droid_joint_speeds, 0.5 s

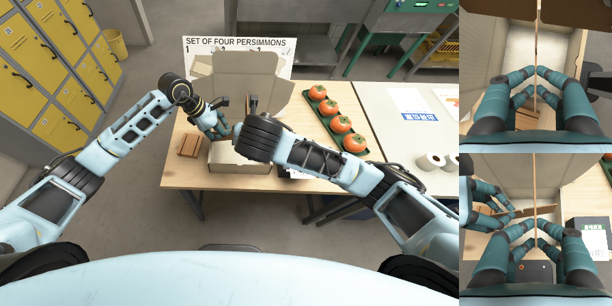R joints 45 23 -65 127 17 -108 162, 440 -40 202, 61 0 -79, 0 -100 0, 0, tips 19 -6 130, 19 7 130, -19 7 130, -19 -6 130. L joints 42 27 -47 95 -115 81 -125, 499 37 134, 8 -49 -87, -99 -16 0, 0, tips 19 7 130, 19 -6 130, -19 -6 131, -19 7 130. Torso joints 750. Base. Camera 121 3 634, 51 2 -86, 3 -100 0

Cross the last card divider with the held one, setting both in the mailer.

[0.02, -0.05, -0.05, -0.05, -0.02, 0.01, 0.03, 1.00, 0.000, 0.000, 0.000, 0.000, 0.000, 0.000, 0.000, 0.000, 0.000, 0.000, 0.000, 0.000, 0.10, -0.11, -0.05, -0.20, 0.07, 0.05, -0.22, 1.00, 0.000, 0.000, 0.000, 0.000, 0.000, 0.000, 0.000, 0.000, 0.000, 0.000, 0.000, 0.000, -0.001, 0.000, 0.000, 0.000]
